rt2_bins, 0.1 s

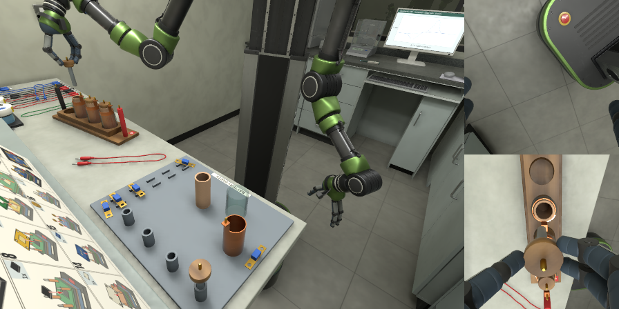R 277 -678 1110, 0 1 -100, -100 9 0, 30, tips 0 -24 145, 12 23 146, -12 23 146. L 166 316 673, -11 -10 -99, -69 -71 15, 126, tips 0 75 145, 12 -74 147, -12 -74 147. Base. Camera 907 180 1337, -79 -26 -56, -35 93 6

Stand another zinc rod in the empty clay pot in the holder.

0 127 126 127 128 128 128 225 128 128 128 128 128 128 128 128 128 128 127 129 128 128 128 0 128 128 128 128 128 128 128 128 128 127 124 128
